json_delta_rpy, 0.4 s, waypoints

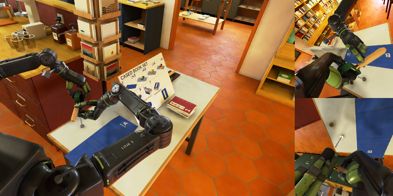R 439 14 181, -40 92 1, -5 -1 -100, 15, tips 16 31 124, 24 60 126, 7 61 125, -10 43 56, -22 41 51. L 505 47 202, -1 0 -100, -37 93 0, 33, tips 15 -21 124, 24 -69 126, 6 -68 125, -10 -43 56, -22 -42 51. Base. Camera -120 -442 778, 77 18 -61, 28 -96 7

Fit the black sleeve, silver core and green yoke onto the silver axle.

{"right": {"position": {"x": -12.8, "y": 5.0, "z": -21.4}, "rotation": {"roll": -0.4, "pitch": -0.5, "yaw": -0.9}, "grip": 0.00, "thumb": {"thumb_x": 4.8, "thumb_y": 29.1, "thumb_z": -12.2}, "index": {"index_x": -2.9, "index_y": -14.3, "index_z": -5.3}, "middle": {"middle_x": -1.3, "middle_y": -15.1, "middle_z": -7.1}, "ring": {"ring_x": -0.1, "ring_y": 0.2, "ring_z": -0.1}, "little": {"little_x": 0.7, "little_y": -0.8, "little_z": 0.7}}, "left": {"position": {"x": -11.9, "y": 4.1, "z": -22.8}, "rotation": {"roll": -0.7, "pitch": -0.1, "yaw": 0.0}, "grip": 0.18, "thumb": {"thumb_x": 2.9, "thumb_y": -32.9, "thumb_z": -11.0}, "index": {"index_x": -2.0, "index_y": 18.0, "index_z": -4.9}, "middle": {"middle_x": -0.5, "middle_y": 14.3, "middle_z": -5.7}, "ring": {"ring_x": -0.3, "ring_y": 0.5, "ring_z": 0.1}, "little": {"little_x": 0.5, "little_y": 0.2, "little_z": 0.2}}}
